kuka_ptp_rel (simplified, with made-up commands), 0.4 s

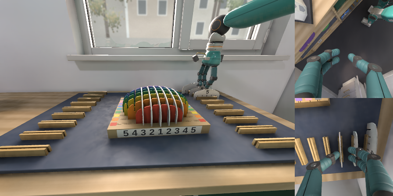R joints 91 87 -74 81 97 -77 33, 551 -469 87, 6 -1 -100, 95 -31 6, 20, tips 0 -19 146, 12 18 147, -12 18 147. L joints 126 143 -80 130 -69 103 -138, 244 477 259, 5 2 -100, -90 -44 -6, 20, tips 0 19 145, 12 -18 147, -12 -18 147. Torso joints 400. Base. Head -21 21. Camera 185 -33 205, 87 -33 -36, -35 -94 0

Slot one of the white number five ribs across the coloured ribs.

R: PTP_REL {A1 -1.64, A2 0.94, A3 -0.11, A4 2.06, A5 -0.23, A6 1.77, A7 0.82}
R: GRIP(6.7)
R: SET_thumb({thumb_x 0.0, thumb_y 8.8, thumb_z 0.4})
R: SET_index({index_x 0.0, index_y -6.7, index_z 0.0})
R: SET_middle({middle_x 0.0, middle_y -6.9, middle_z -0.1})
L: PTP_REL {A1 -0.02, A2 -0.06, A3 -0.03, A4 -0.04, A5 -0.02, A6 -0.03, A7 0.01}
L: GRIP(20.1)
